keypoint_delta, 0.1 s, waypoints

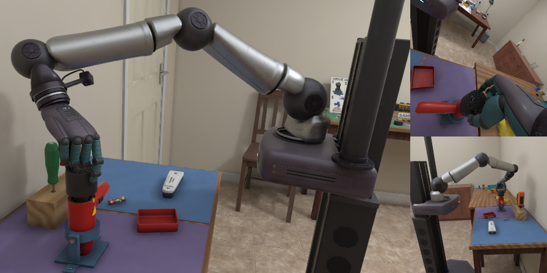R -223 272 595, 0 100 0, 85 0 -53, 36, tips 15 12 125, 16 81 125, 6 45 62, -10 43 56, -22 42 51. Base. Camera 463, 3 29 96, 100 -9 0

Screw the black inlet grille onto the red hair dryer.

R499512500513501493488501508t501516498i501484498m500500500r501500500l501499501 B500499500
